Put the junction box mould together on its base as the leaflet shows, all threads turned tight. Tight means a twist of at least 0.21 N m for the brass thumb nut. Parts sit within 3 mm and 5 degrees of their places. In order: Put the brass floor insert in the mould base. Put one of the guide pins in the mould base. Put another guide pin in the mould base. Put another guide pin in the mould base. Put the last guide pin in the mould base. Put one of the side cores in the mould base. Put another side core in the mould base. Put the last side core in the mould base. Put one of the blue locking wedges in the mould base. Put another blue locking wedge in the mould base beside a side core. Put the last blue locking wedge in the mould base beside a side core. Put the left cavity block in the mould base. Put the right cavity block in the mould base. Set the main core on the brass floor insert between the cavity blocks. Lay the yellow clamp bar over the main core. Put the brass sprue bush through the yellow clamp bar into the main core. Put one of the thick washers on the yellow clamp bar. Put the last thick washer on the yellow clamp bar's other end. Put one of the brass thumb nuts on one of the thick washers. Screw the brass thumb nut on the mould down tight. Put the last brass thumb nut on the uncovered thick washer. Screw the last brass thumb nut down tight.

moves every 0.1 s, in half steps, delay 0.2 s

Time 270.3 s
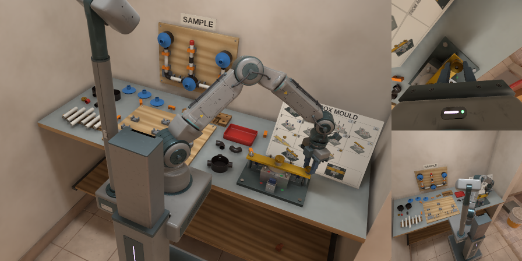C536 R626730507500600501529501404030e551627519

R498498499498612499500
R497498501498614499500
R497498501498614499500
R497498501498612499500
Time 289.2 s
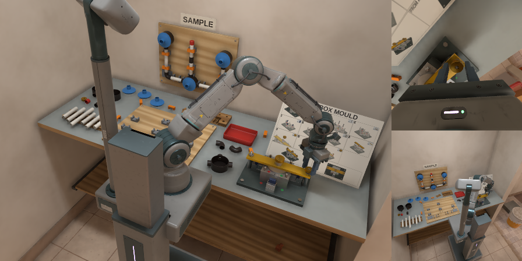C536 R626730507500600500558500419040e551627517

R500500500502388501500
R500500500500388500500
R499500502500404500500
R499500502500444500500
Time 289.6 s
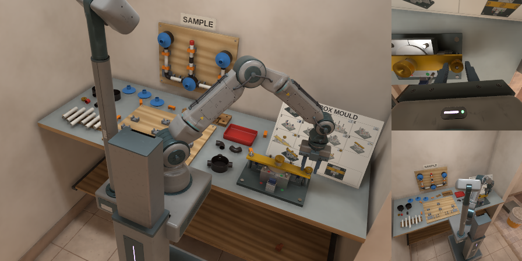C536 R626730507500600500598500483040e552625509

hold
R500500500
R498500499500502500460
hold
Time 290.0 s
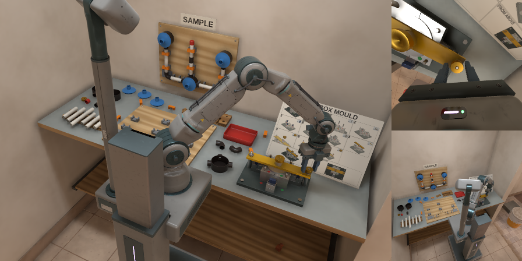C536 R626730507500600500598500517040e553624507

R498500499
hold
R498500499500516500500
R498500499500558500500
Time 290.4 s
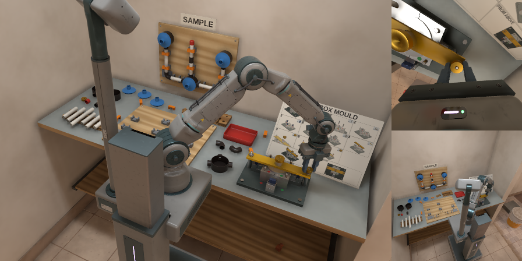C536 R626730507500600500599500517030e553624507

R498500499500596500500e497508537
R498500499500616500500
R498500499500618500500
R498500499498618499500
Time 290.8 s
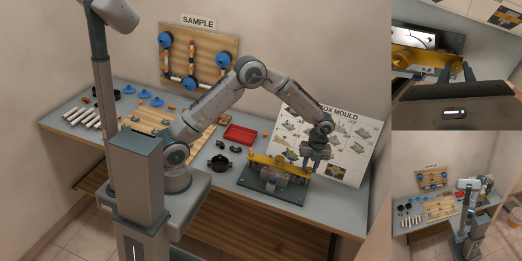C536 R626730507500600501596500473030e552625510

R498500499498618499500
R498500499498620499500
R496498498498620499500
R496498498498618499500e495520545
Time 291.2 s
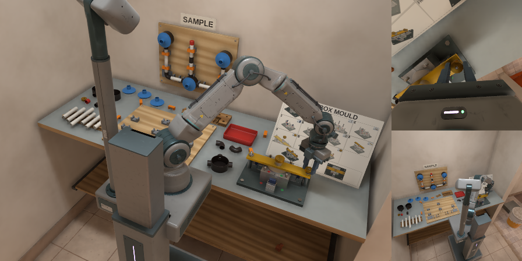C536 R626730507501600501547500412030e552627518

R497498501500618500500
R497498501500618500500
R497498501500618500500
R497498501498618499500
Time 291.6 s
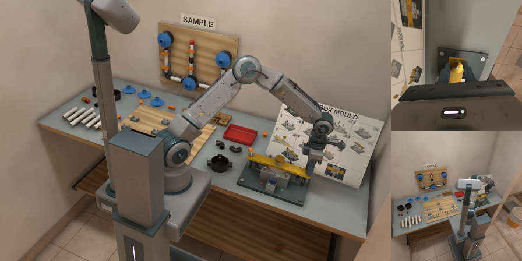C536 R626731507500600500459501409030e551632527

R497498501498618499500e497528541
R497498501500618500500
R497498501500618500500
R497498501500618500500e497532537
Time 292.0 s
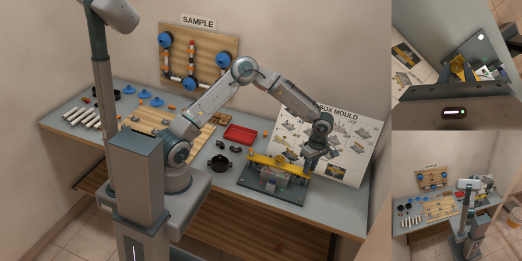C536 R626731507500600500406500467030e551637534

R499498502498618499500
R499498502498618499500
R499498502499606497500
R499496502499580497500
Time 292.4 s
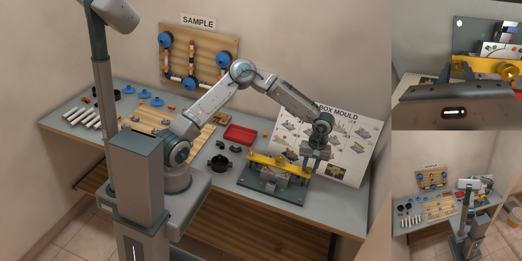C536 R626731507499600500411499547030e551643541

R499496502499556497500
R499496502498544499500
R499496502498540499500e499516515
R499496502498540499500
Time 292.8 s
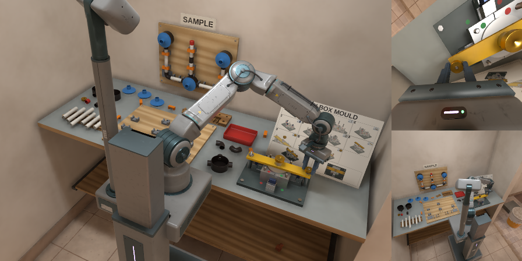C536 R626731507499600500442499581030e551646543

R499496502498540499500
R499496502498540499500
R499496502498540499500
R499496502498542499500
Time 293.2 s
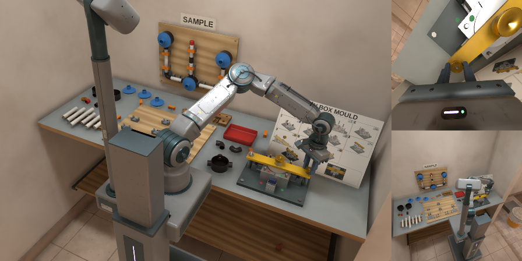C536 R626731507499600501466499594030e551649545

R499496502498542499500
R500496500498540499500
R500496500498540499500
R500496500498542499500e498516512
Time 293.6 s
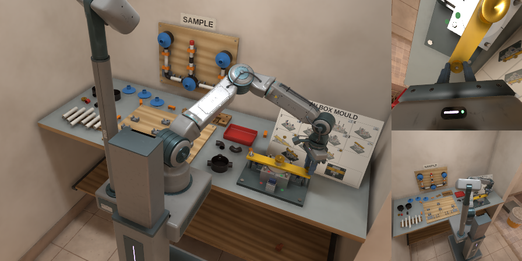C536 R626731507499600501495499600030e551650546

R499496502498538499500
R500500500500496500500
hold
hold
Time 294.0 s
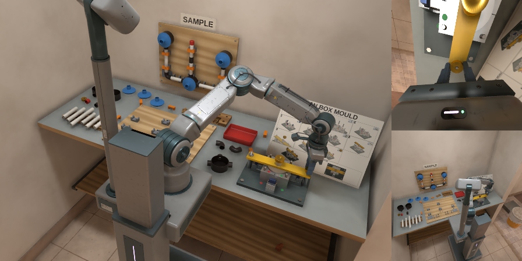C536 R626731507499600501513499599030e551652548

hold
hold
R500500500500508500500
R500500500500516500500
R500500500500516500500
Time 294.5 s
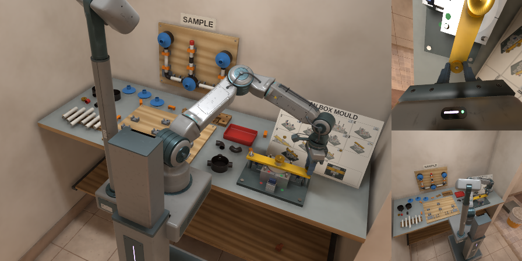C536 R626731507499600501508499600030e551652547

R500500500500510500500
hold
hold
R500500500500502500510
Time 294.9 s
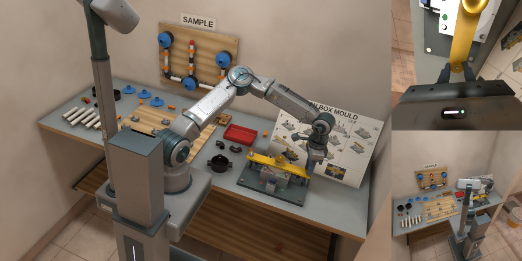C536 R626731507499600501514499599030e551652547

R500500500500502500509
hold
hold
R500496500
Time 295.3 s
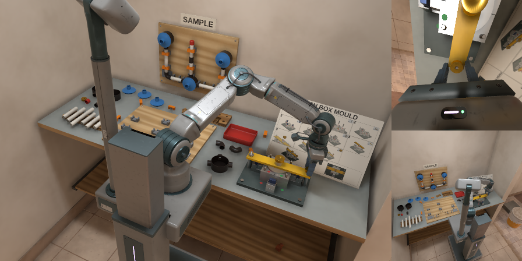C536 R626731507499600501515499599039e551652547

R500480500
R499464502500496500500
R497456505500474500500
R494458511500450500500
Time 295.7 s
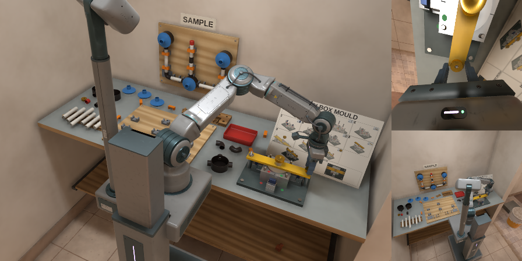C536 R626728507499600501515499599039e551650547

R494468517500432500500
R493480519500424500500
R494490517499420502500e488476494
R494492517499420502500e489480494
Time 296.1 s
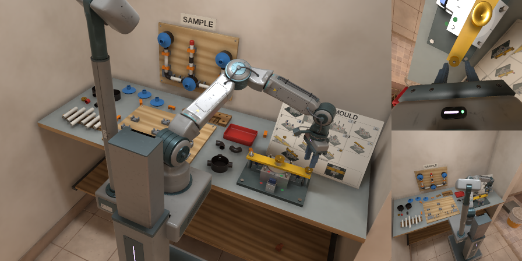C536 R625721510499600501473499596039e547643545

R494494517500422500500e488478494
R491496518502422501500e487476491
R493498514500422500500
R494498515499422502500
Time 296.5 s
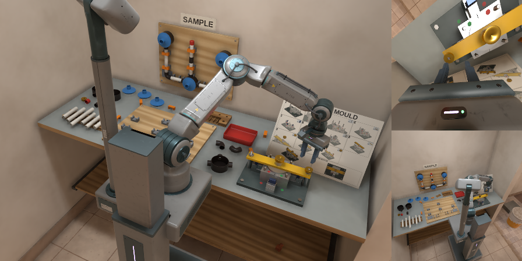C536 R624720513499600500432500573039e545640545

R494498517500422500500
R492496516502422501500
R492496516500422500500
R494498517499420502500
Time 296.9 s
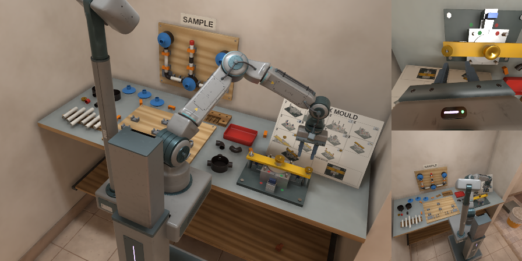C536 R622719516500600500402500520039e542634541

R494498520499420502500e492484489
R495496518502422501500e493484487
R494498517500422500500
R492498516500422500500
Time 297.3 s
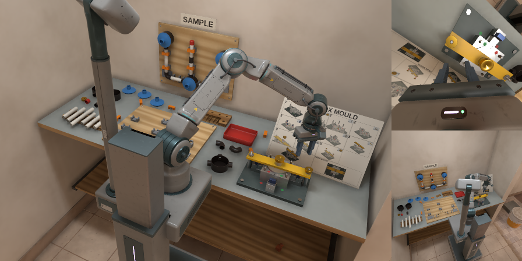C536 R621719520500600499406499466039e541630539

R492498516499422502500
R494496517501422503500
R494498517502422501500
R494498517500420500500
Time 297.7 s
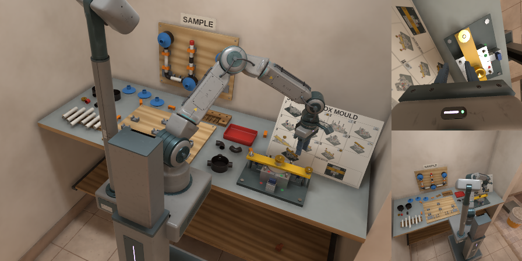C536 R620718523500600499437499422039e539626535

R492498516500420500500
R493498519499422502500
R494498517500422500500
R494498517500422500500e497490487
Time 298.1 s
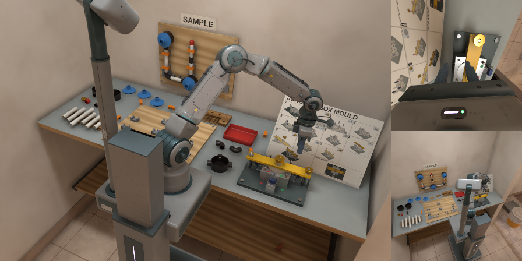C536 R618718527500600499488499401039e539623531

R494496517502422501500
R493498519501422503500
R494498517499422502500
R494496517500422500500
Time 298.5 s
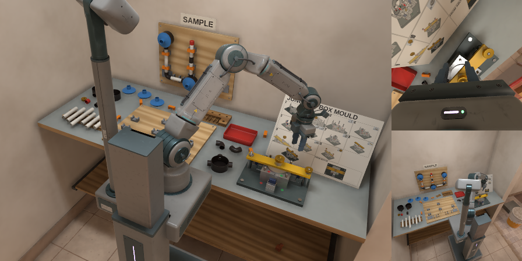C536 R617717530500600500541500409039e538620527

R494496517500422500500
R492498516500422500500
R494498517500420500500
R493498519502420501500
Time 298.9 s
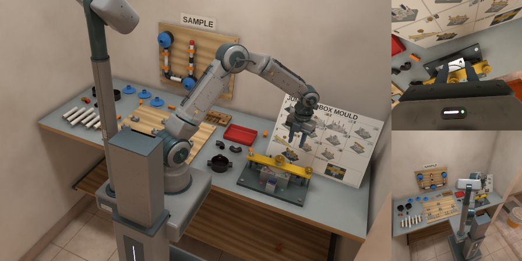C536 R616717533501600500578499438039e538619525

R494498517499422502500
R494498517499422502500
R494496517500422500500e500496491
R492496516502422501500e500496491
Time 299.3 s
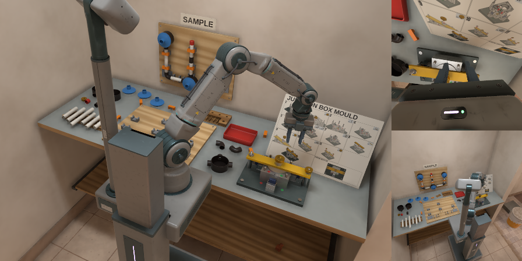C536 R615717537500600500599500488039e538618521

R492498516500422500500
R494498517500422500500
R494498517500420500500
R494498517500420500500
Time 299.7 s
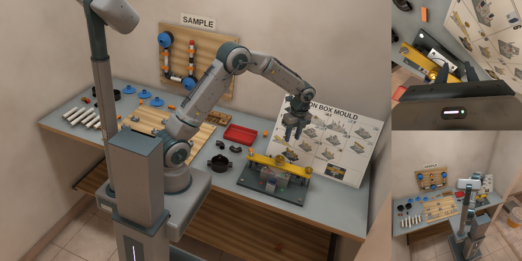C536 R613716541500600500588500548039e539617518

R491498518500422500500
R493498519499422502500
R494498517501422503500
R494498515502424501500
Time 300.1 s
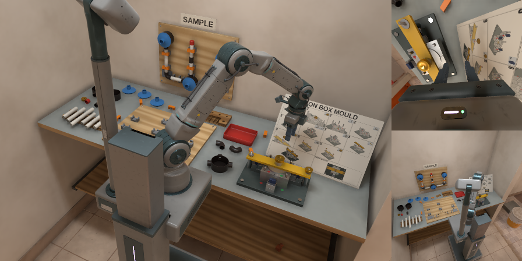C536 R612715544500600500550500587039e540616516

R495498513500434500500
R494496512500444500500
R496498512500452500500
R498498508502460501500
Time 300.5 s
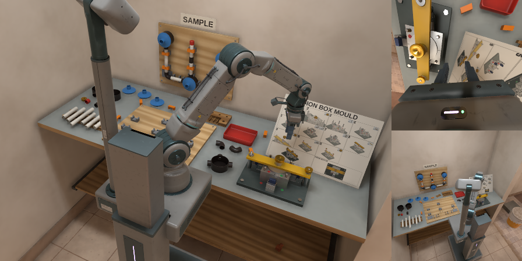C536 R611715547500600500505500600039e541616513

R497500505500476500500
hold
hold
hold
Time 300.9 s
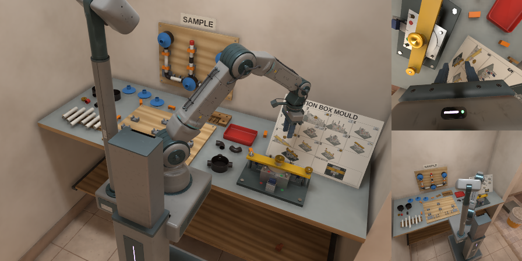C536 R610715548500600500486500599039e541616512

B499500501
B493500508
B480500521
R498498499 B465499538
R496496498 B451498552
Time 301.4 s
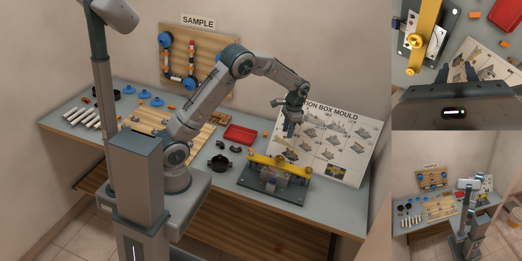C536 R609715548500600500485500599039e539616511

R496498500 B442497563
R497500501 B436496568
R498498499502498501500 B434496570
R500498500 B435496567
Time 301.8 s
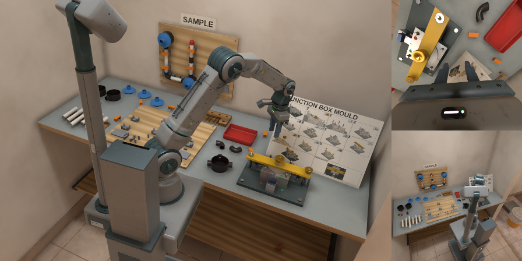C536 R589715548500600500471500596039e525616500

R503500499500500500500 B441496561
B450497553
B462498539
B477499522
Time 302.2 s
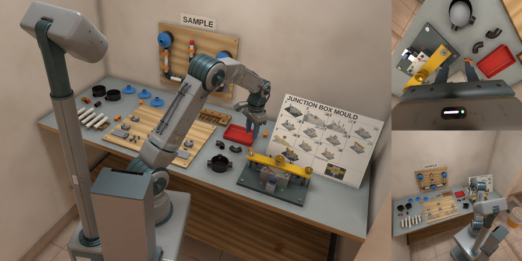C536 R565715543500600500454500589039e511616485

R503502499 B491499509
R504502502 B499499508
B501499520
B501499537
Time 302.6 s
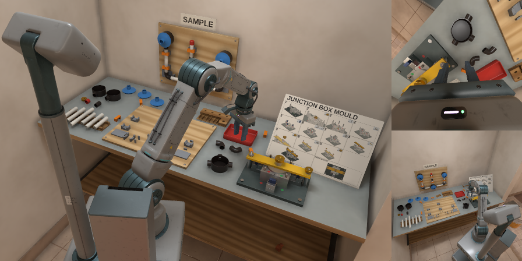C536 R557715540500600500448500586039e508616480

R496498500 B500499552
B500499562
R497500501 B500499570
B500499576
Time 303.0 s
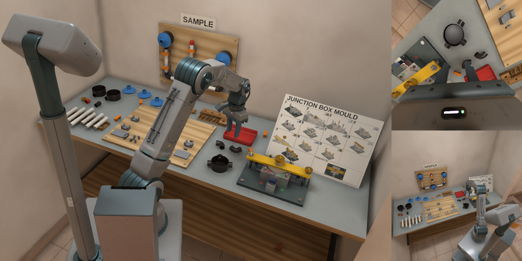C536 R545715549500600500440500580039e501616485

R499500502 B500499581
B500499583
R498500499 B500499583
B500499580
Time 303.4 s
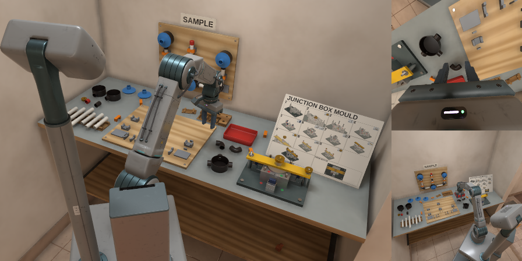C536 R516715563500600500424500566039e486616491

B500499575
B501499567
R502500501 B501499557
B501499545
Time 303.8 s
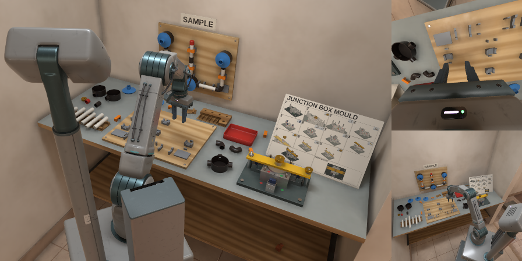C536 R488715569500600500413500550039e474616493

R503500499 B500499533
B500499518
R503500499 B502499506
R504500502 B509499499
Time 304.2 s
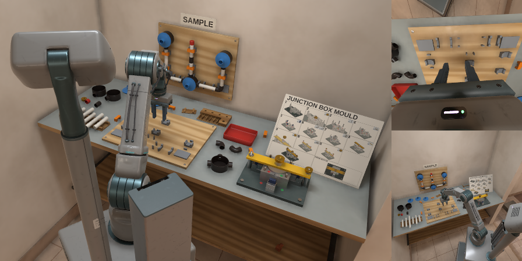C536 R467715571500600500407500537039e464616493

B520499499
B531499502
B541500508
B550500511
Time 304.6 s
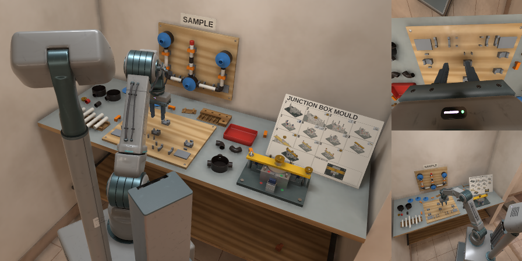C536 R467715573500600500407500538039e463616496

B558501510
B565501509
B570502509
B573502507
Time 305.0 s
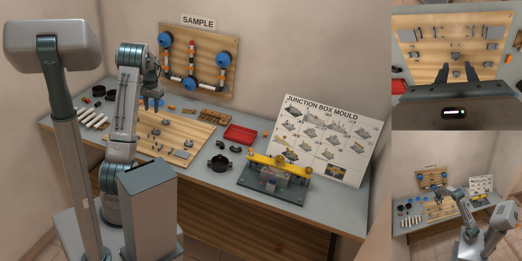C536 R454715592500600500407500538039e449616517

B573502506
B573502503
B571502502
B567502501
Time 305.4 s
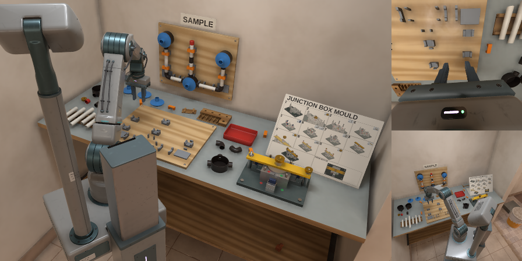C536 R436715616500600500407500537039e432616542

B561502499
B554502499
R501498498 B545501497
B535501497
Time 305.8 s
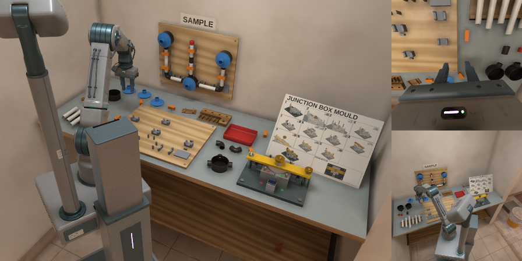C536 R422715636500600500407500536039e420616558

B525501496
B514501498
hold
hold
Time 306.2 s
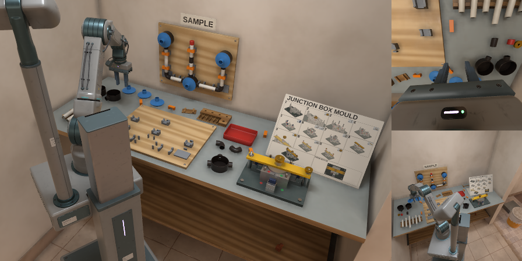C536 R413715649500600500407500536039e410616572

hold
hold
hold
hold
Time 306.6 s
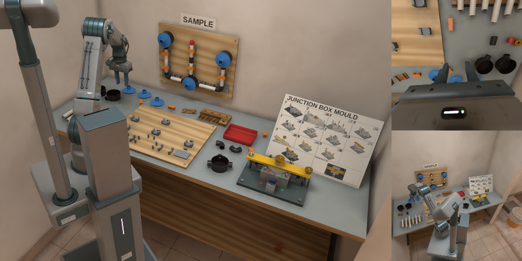C536 R413715649500600500407500537039e411616571

hold
R487506504500510500500 B500500500
R468512510500524500500
R443522518500540500500
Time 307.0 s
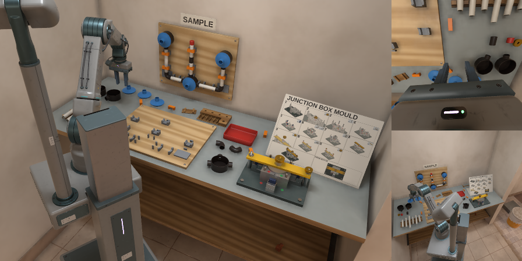C536 R413715649500600500407500537039e410616572

R427530523500554500503
R413536529501564498500
R405540532501570498500
R399542531501574498500
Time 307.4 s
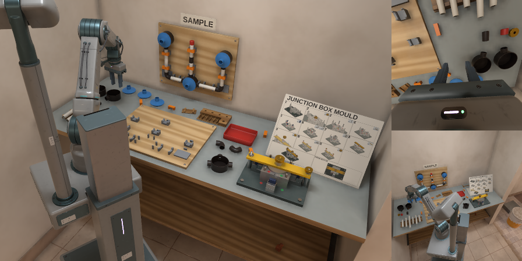C536 R404719652499600500419500558042e405619575

R399542531500576500500
R400540532500576500500
R400540532502574501503
R400540532503574499500
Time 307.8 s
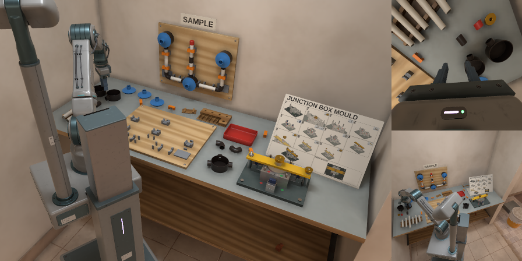C536 R382728660500600499463500593042e389630584

R400540532501574498500
R408538529500570500500
R419534526502562501500
R441524519502546501500
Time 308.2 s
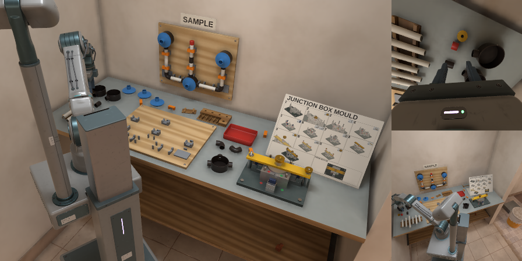C536 R362736667500600500513500599045e375643589

R458516512500530500500
R480508508500516500500
R494504503
hold
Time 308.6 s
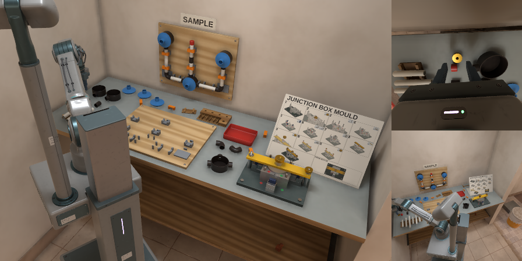C536 R350740670500600500542500591045e369651591

hold
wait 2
R503512499
R505526498
R508544497
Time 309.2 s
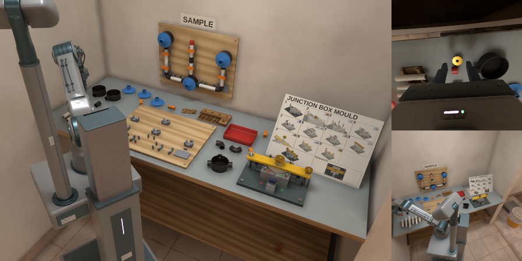C536 R350741671500600500542500591045e369651591

R507552499
R505548498
R502534501e491518504
R500518500
